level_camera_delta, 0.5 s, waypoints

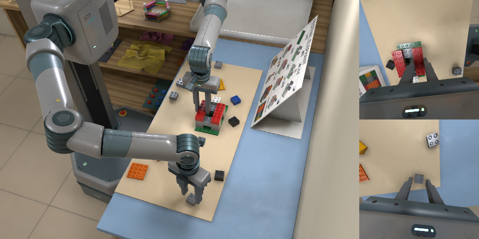R -50 1093 608, 0 100 0, 80 0 -60, 46. L 1 1073 973, 0 100 0, -94 0 33, 30. Camera 1142, -6 76 65, 100 8 0

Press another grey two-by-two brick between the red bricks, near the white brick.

R500517502500498500500 L500501500500500500470
